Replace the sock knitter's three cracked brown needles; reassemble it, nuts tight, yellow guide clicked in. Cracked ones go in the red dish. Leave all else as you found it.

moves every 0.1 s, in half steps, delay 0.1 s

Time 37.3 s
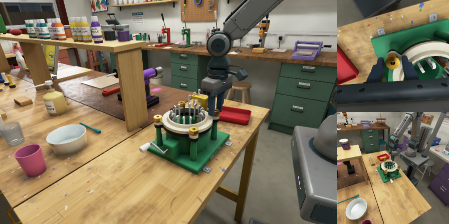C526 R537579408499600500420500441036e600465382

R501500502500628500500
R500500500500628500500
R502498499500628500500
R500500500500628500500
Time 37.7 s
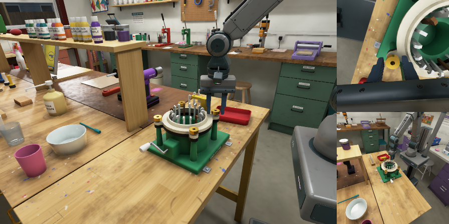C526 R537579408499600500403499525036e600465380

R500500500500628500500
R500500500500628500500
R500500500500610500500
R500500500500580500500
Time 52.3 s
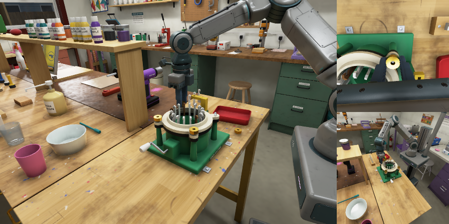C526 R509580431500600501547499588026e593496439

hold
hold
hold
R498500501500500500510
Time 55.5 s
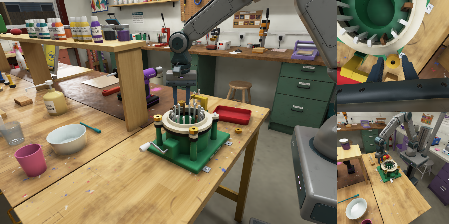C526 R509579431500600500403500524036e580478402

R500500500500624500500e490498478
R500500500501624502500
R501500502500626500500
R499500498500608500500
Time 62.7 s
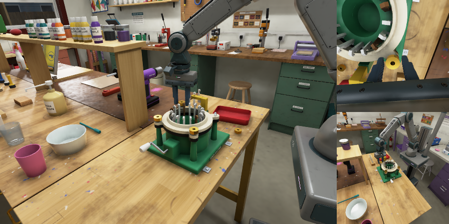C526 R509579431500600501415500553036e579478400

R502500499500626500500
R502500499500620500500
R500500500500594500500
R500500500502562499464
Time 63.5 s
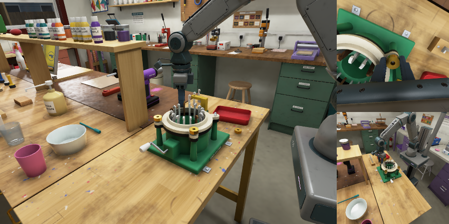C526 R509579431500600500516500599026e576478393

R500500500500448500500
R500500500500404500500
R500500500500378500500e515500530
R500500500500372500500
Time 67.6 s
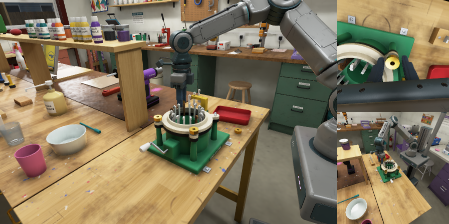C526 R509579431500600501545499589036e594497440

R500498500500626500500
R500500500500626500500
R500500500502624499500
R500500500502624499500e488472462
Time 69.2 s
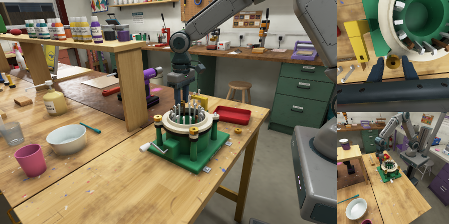C526 R509579431499600501435500424036e584479409

R500500500500626500500e489496474
R502500499500626500500
R500500500500626500500
R500500500500626500500
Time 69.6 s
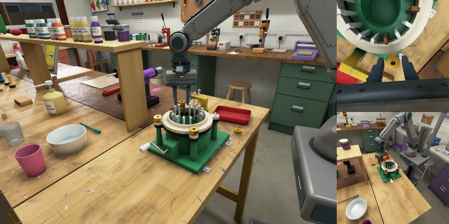C526 R509579431500600501400500502036e581478403

R500500500500624500500
R500500500500624500500
R500500500502626499500e490500478
R500500500502626499500
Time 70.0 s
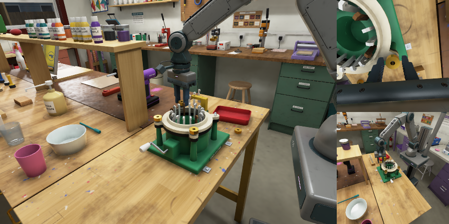C526 R509579431500600500446500584036e578478398

R501500502503608501500
R500498500501578502500
R500500500500546500464
R500500500
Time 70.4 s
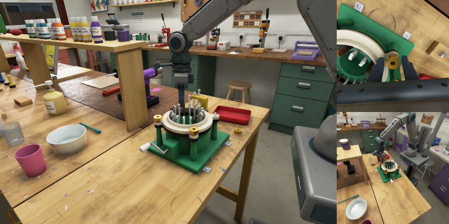C526 R509578431500600501510500599035e576478394

hold
R500502500500500500500
R500500500500476500500
R500500500500430500500
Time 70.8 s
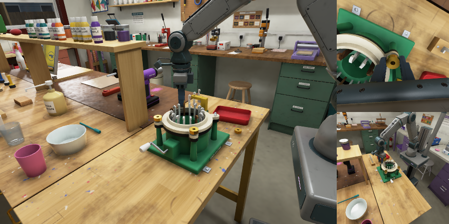C526 R509578431500600500515500599026e576478393

R500500500500394500500
R500500500500382500500
R500500500500380500500
R500500500500380500500e514500531
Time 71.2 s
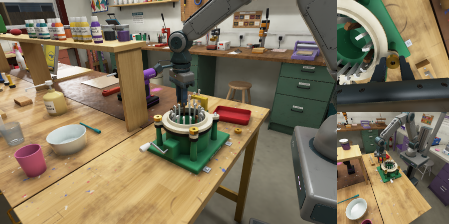C526 R509578431500600501456499590026e578478396

R500500500500380500500
R500498500499380498500
R500498500499380498500
R500498500500380500500
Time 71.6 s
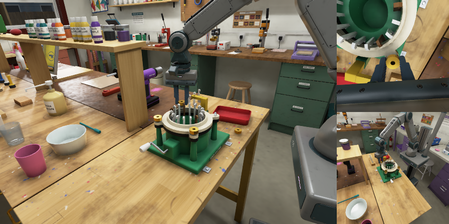C526 R509578431500600501401500517026e581478402

R500498500500380500500
R500498500499380498500
R500498500499380498500e514508533
R500496500500380500500
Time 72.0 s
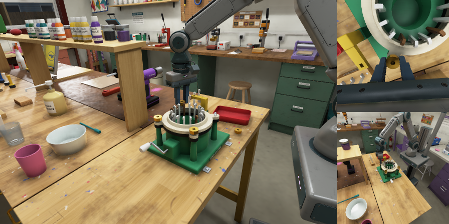C526 R509578431500600501422500438026e583478407

R500496500500380500500
R500496500500378500500
R500496500500378500500
R500496500500380500500
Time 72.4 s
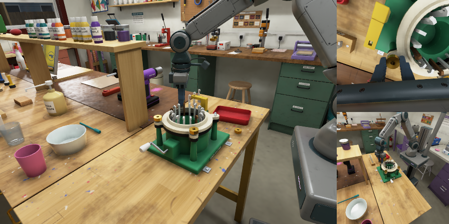C526 R509578431500600501484501401026e586480413

R500496500500380500500e514516537
R500494500500380500500
R500494500500380500500
R500494500500380500500
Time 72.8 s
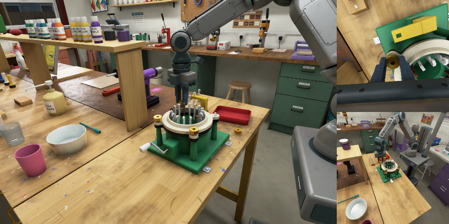C526 R509579431500600500563501422026e589483420

R500494500500380500500
R500494500500380500500e511526541
R500494500500380500500
R500492500500380500500
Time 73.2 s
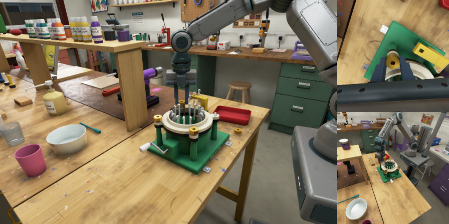C526 R509579431500600500600500505026e591487427

R500492500500380500500
R500492500500380500500
R500492500500380500500e509534540
R500492500500380500500e507538541
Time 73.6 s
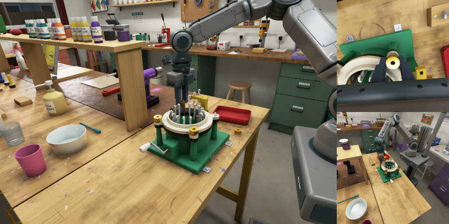C526 R509579431500600501563499577026e593493435

R500492500500406500500e506530528
R500492500500450500500e503514512
R500494500500484500500
hold
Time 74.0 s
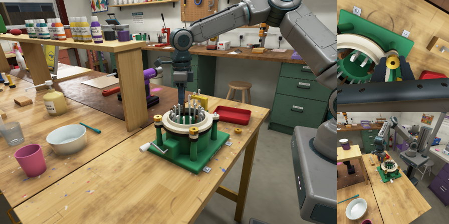C526 R509577431500600501515499599026e594499441

hold
hold
hold
hold
hold
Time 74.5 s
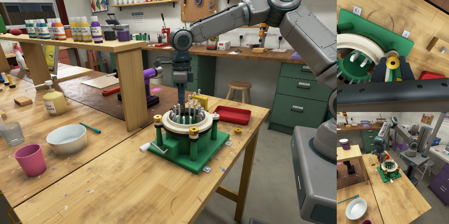C526 R509578431500600501515499599026e594499441

hold
R502484499
R504466498500506500500
R516454502500530500500
R534454503500558500500
R553468505500588500500
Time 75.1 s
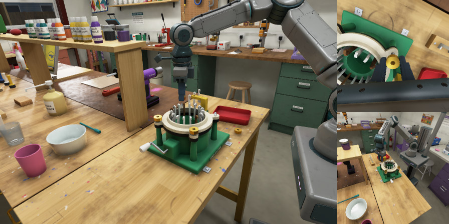C526 R510572431500600501522499597026e596496439

R566482506500610500500
R571492508500622500500e555438445
R573492507499624498500
R573492507499624498500
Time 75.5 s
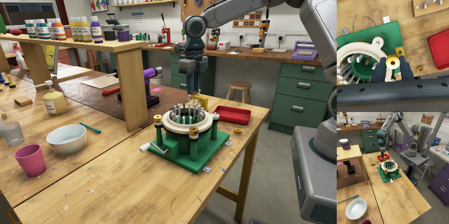C526 R521568432500600501573499568026e607483429

R572492505500624500500
R572492505500624500500
R573494507500624500500
R571498508499624498500
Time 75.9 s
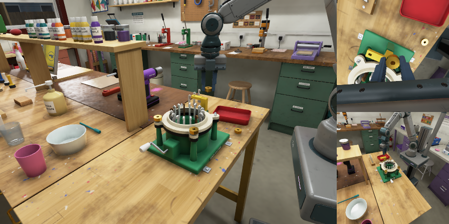C526 R537567433500600501597500477026e615472413

R570508506499622498500
R563538505500612500500e507486460
R555572506500596500500
R537598505499564498500
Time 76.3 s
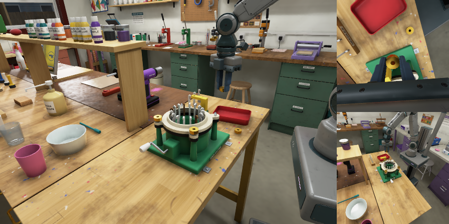C526 R551569434500600501547501412026e618466399

R520608502499534498500
R506610499500512500500
R502608499
R500600500
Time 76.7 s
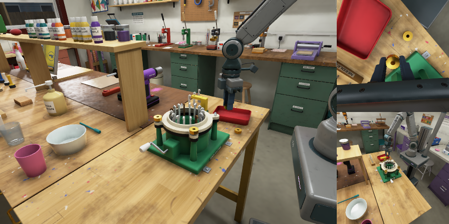C526 R556590435500600500518500402026e614470410

R499588498e457540556
R499566498e465532539
R500544500e475522524
R501520502e487510510
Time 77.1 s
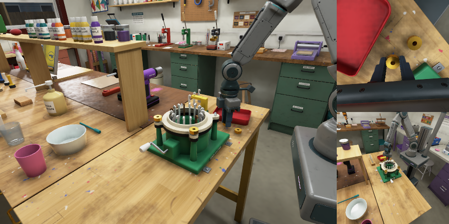C526 R556608435500600500518500402026e605478422

Re495502502
hold
hold
hold
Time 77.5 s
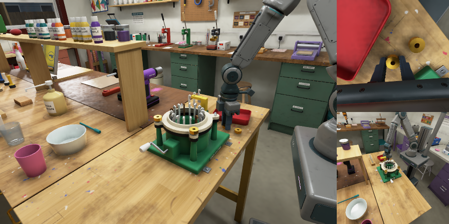C526 R556610435500600500518500402026e604479423

R500502500500500500512
hold
R500502500
hold
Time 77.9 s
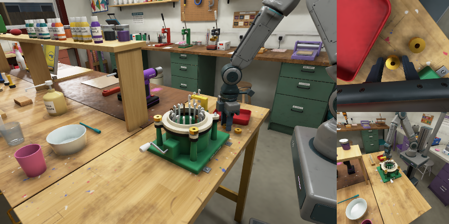C526 R556611435500600500518500402038e603479423

R500488500
R500468500
R501436502
R501404502
R498380501500502500500
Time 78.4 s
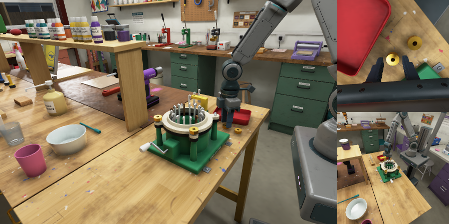C526 R556605435500600500518500402038e607476419

R497368497500504500500
R485370491500518500500
R467376484500540500500
R442402473499566498500
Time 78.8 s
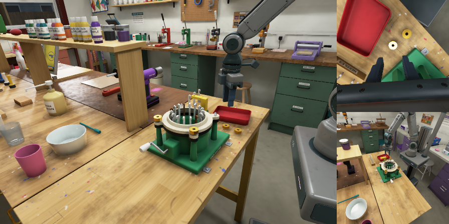C526 R555580435500600501513501401038e616466401

R420440463499588498500e477502493
R409474457500604500500e464512522
R404494455500610500500
R403502453500614500500
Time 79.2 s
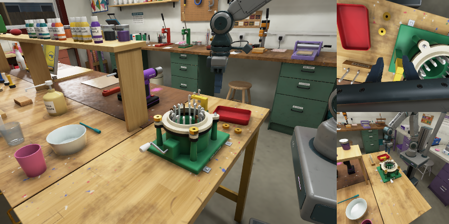C526 R541565428500600501458501409038e612466397

R400506452501616502500
R400504452501618502500
R398504451501622502500
R395506450501624502500e417532504
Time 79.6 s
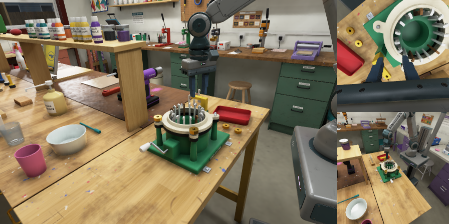C526 R521566418500600501406501467038e599470401

R393506451501626502500
R395506450501626502500
R402508451501616502500
R414514457501600502500
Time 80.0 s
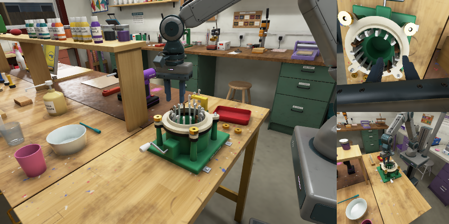C526 R503566410500600501409500541038e581477399

R442528473499568503500
R473538488499536503500
R493530499500514500500
hold
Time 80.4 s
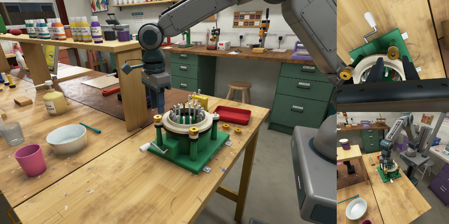C526 R487572402500600500449500586038e569483396

hold
R500500500
hold
R500506500
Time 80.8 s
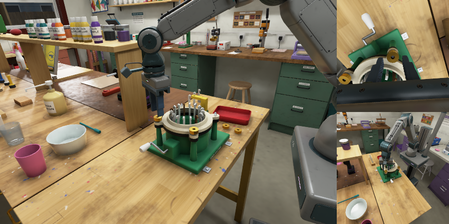C526 R487573402500600501451500587038e568484396

R502518499e498504510
R502528499
R500532500
R500526500
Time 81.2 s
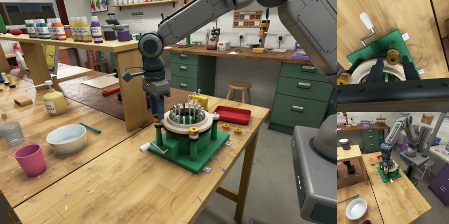C526 R487577402500600501451500587038e568485397

hold
hold
hold
R500500500500500500462
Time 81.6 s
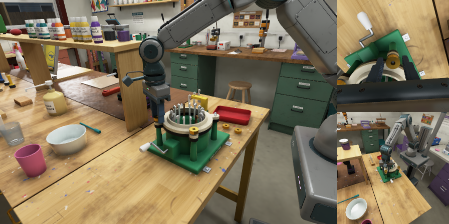C526 R487580402500600501451500587038e567485397

hold
hold
hold
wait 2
R500500500498452501500
